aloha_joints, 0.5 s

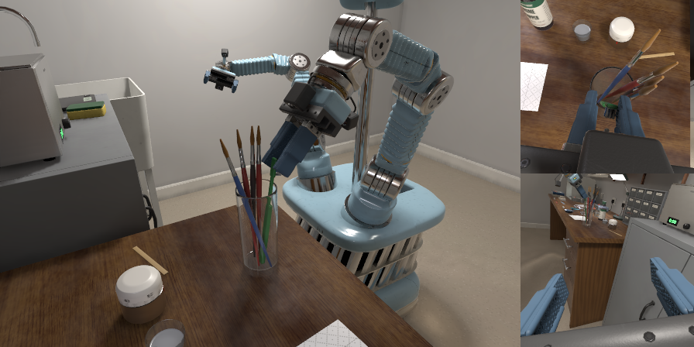R joints -45 -30 -58 105 41 75 68, 374 -313 161, 42 90 -7, 85 -37 37, 94. L joints 34 7 24 62 -15 63 -17, 566 465 184, 69 7 -72, 5 -100 -5, 24. Torso joints 238. Camera 789 877 391, -38 -82 -43, -89 44 -5
[0.586, 0.131, 0.421, 1.077, -0.254, 1.100, -0.293, 0.26, -0.780, -0.529, -1.009, 1.833, 0.720, 1.311, 1.180, 1.00, 0.238]

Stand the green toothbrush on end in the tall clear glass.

[0.623, 0.011, 0.398, 1.101, -0.164, 1.179, -0.347, 0.26, -0.780, -0.530, -1.009, 1.833, 0.719, 1.311, 1.180, 1.00, 0.238]
